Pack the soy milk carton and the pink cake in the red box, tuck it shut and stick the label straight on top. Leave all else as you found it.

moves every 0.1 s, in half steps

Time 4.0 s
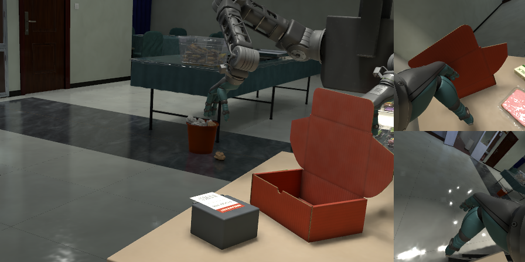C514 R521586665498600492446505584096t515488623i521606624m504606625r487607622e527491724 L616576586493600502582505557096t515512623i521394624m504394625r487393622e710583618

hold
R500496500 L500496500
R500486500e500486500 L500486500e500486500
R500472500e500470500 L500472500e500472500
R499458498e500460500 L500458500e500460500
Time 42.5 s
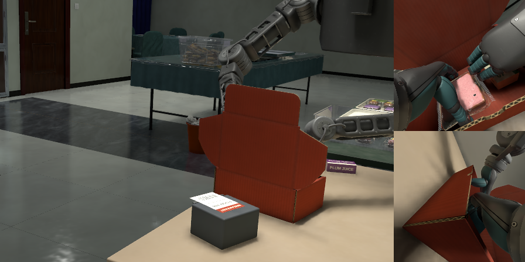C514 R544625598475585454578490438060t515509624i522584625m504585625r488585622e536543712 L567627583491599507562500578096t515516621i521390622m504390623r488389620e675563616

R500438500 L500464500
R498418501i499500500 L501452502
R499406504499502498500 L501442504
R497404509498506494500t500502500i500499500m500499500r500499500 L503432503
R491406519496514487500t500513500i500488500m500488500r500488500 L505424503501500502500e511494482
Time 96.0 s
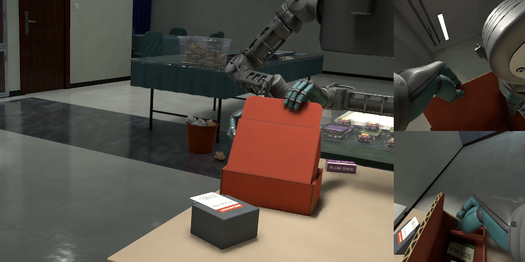C514 R536591614493560420409528529000t516542623i522554626m505556624r489556620e544553732 L569564609434550443529586542000t516457623i520444625m503449625r487451622e686554599

Ri497474486r500496498 L495502474e499492490
L495502474e500494492
L495504474e498494494
Lt502468482r502506497e497496497
L498506492
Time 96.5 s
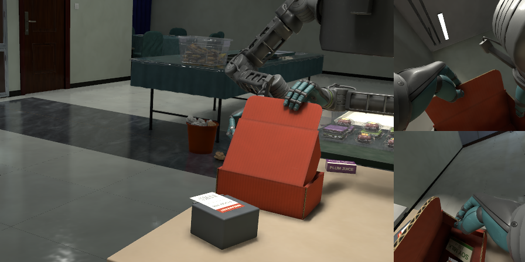C514 R536591614492560420409527530000t516541623i521554626m505556624r488555620e544553732 L568564604434550444529586542000t515457623i520445625m501448625r487450623e687552597

hold
Lm504513493r502509495
R506504505
R507504508
R506504515499496498500t504531484 L497506497499496498500t501469483m504513492
R508504521
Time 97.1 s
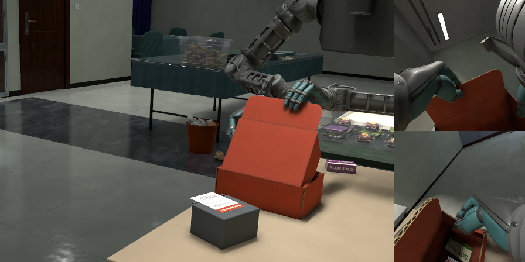C514 R536591615492559420408527529000t516541623i521554626m505556624r488555619e544553733 L568564604434550444529586542000t515458623i520445625m501448626r487449623e687552597

R508504521501496498500t503524489i498480491m500495498r500498499
R508504514501496498500t501509497i499493497m500498499r500499500 Li499521490r502511494
Rt500499500i500501500m500501500r500501500
Rt500497500i500503500m500503500r500504500
Rt500496500i500504500m500505500r500505500 Lt501469483i497520491m504514491r503510494
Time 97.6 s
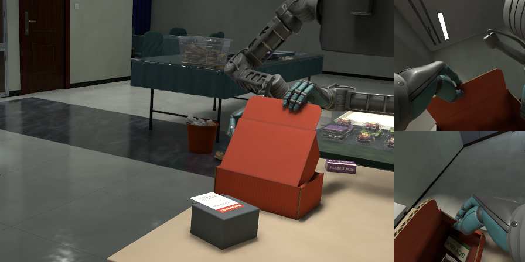C514 R537591618494560420408528528004t517539624i522558626m505558625r488557619e543553736 L568564604434550444529586542000t515458623i523445625m501448626r486449623e687552597

R502500501t499482500i500514499m500518500r500513501
Rt499484500i500517498m500514499r500512502
Rm500512500r499510502 Lt500469483r502510495
Rt499495500i499505499m500501500r499505501 Li496521490m501513492r501507496
Ri499499501
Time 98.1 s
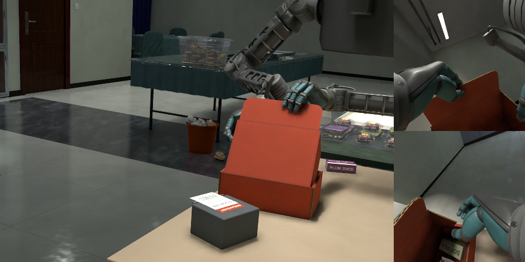C514 R537591618494560420408528528037t515522624i521574624m504574625r487571622e543553736 L568564603435550443529586542000t516458623i523445626m505449625r487452621e686552597

R501498502t500493501i500504501m500504501r500508500
R501492518t500481501i500517501m500518501r500519500
R501482537t500478500i500522500m500521501r501519501
R499474552m500517500r500517500
R496468556
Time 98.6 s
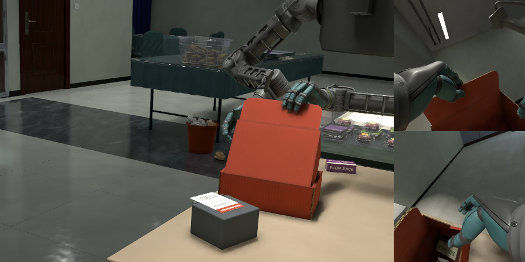C514 R537587625494560420408528527079t515500625i521595626m504594626r488593622e542550742 L568564603435550443529586542000t517458624i524445626m506449625r487452621e686552597

R479468544503496497500e471460544
R457466525507492496500e461450530
R426460505511486495500
R407456490515480494500
R408460479514478492500 L500500500t498469483r502507496
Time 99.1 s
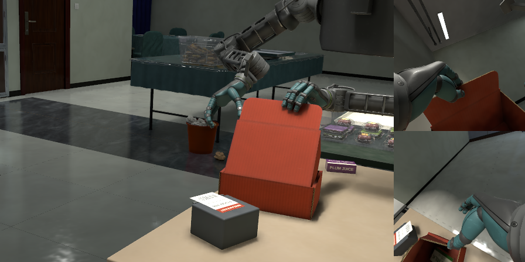C514 R525579629504566425407529521082t515499624i521595625m504596626r487596622e532538749 L568564603435550443529586542000t517458624i524445626m506449625r487452621e686552597

R424468470512478492500
R448480457512478490500
R462486442510476491500
R483496422509472489500e485498427 Li496522489
R499504406507468488500
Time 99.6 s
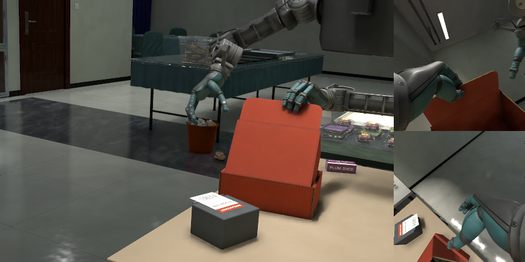C514 R513574614528572436407537501082t515499624i521596625m504596626r487596622e527533738 L568564603435550443529586542000t516458623i521445626m506449625r487452621e686552597

R517510395506466486500
R529520393504464484500
R538526397504464484500
R539532405503466482500
R542536417504466480500
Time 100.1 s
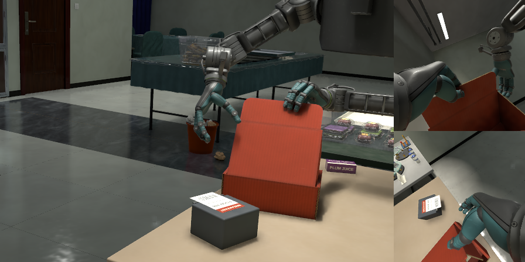C514 R522580589557567452418552475082t515499624i521596625m504596626r487596622e530535711 L568564603435550443530586542000t516458623i519445625m505449625r487453620e686552597

R544542429504468478500
R543546441506468477500 Lt498469483i500523488r502505497
R544550450506470477500
R544550460504474478500
R542546471503478480500 Li498522489r500503498
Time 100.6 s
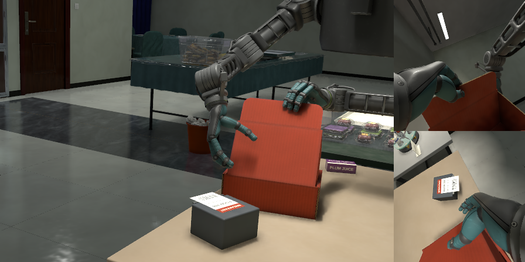C514 R535591576580554473440568458082t515499624i521596625m504596626r487596622e541534685 L568564603435550443530586542000t516458623i521445626m506449625r489453620e686553597

R527530486500488487500
R509512495501496496500
hold
R496500501501500502500
hold
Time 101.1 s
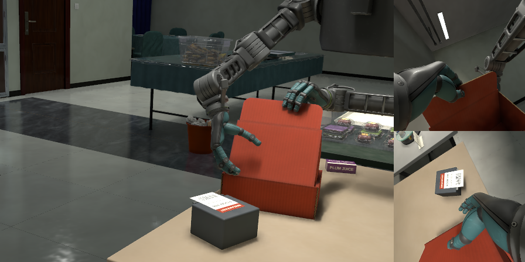C514 R537594574583551477444570456082t515499624i521596625m504596626r487596622e546532679 L568564603435550443529586542000t516458623i522445626m506449625r488453620e686553597

R500502500 L500500500498502501500
R506504498501498502500 L502502499495506506500
R513508494499496502500 L504504499492512509500
R516510489499494502500 L504504499493516511500
R516512489501494502500 L504504499491516511500
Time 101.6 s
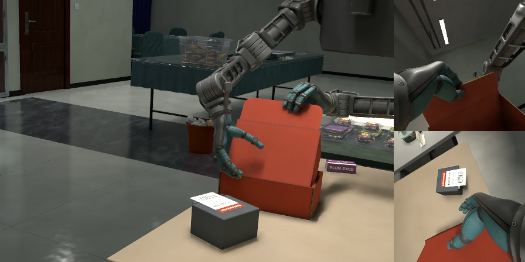C514 R540596573583552479445569454082t515499624i521596625m504596626r487596622e548531677 L568565603428544447527589536000t516458624i523445626m506449625r488452620e689551595

R516510489501494502500 L502504499491516513500
R515510494499496504500 L502504499491514511500
R515510495499496504500 L502502499494510508500
R515512502501496502500 L501500502
R516510504
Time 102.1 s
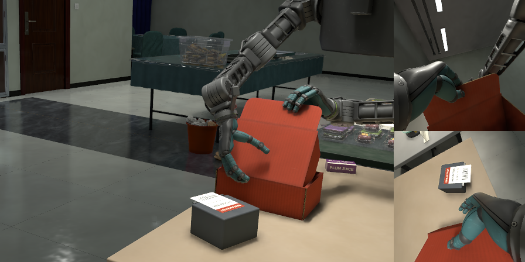C514 R544599572582554482445568452082t515499624i521596625m504596626r487596622e550531674 L568565604421536451524593529000t516458624i523445626m506449625r488452620e691549593

R515510508
R514508511 L500500500
R514508511
R510504505
hold
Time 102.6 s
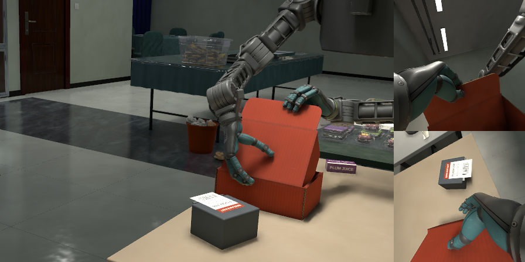C514 R547600574582554482445568452082t515499624i521596625m504596626r487596622e549535678 L568565604421536451525592529000t516458623i523445626m506449625r488452620e691549593

R500498500
hold
hold
L502504501491496513500
L503510503482494524500
L502514508477494528500
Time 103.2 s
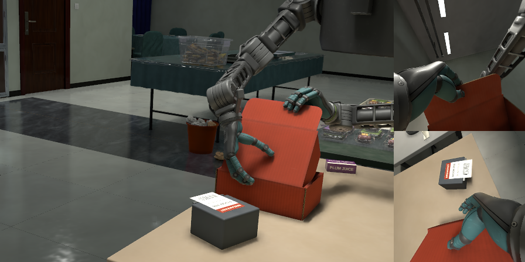C514 R547600574582554482445568452082t515499624i521596625m504596626r487596622e549535679 L568565604419527447517596524000t516458623i523445626m506448625r487451621e690551595

R500500500 L502514508477494528500e466514518
L505516509475496528500
L505518509472496527500i497523488m500514491r502507497
L505520509471496523500
Rt499499500 L503522510471496521500
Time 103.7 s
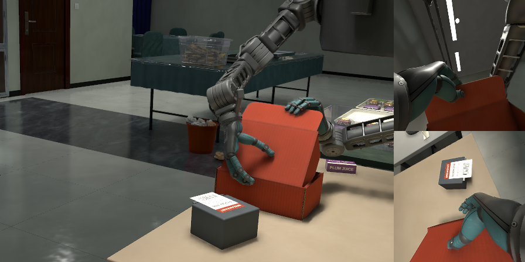C514 R547600574582554482445568452082t516499624i521596625m504596626r487596622e549535679 L570569606419497442495600502000t515458623i520444625m502448625r488449621e681555601

L502526508468494520500t499470484m503513492
L502530506470494517500
L502532506478494502500
L501534504487492485500
L502532501496490474500
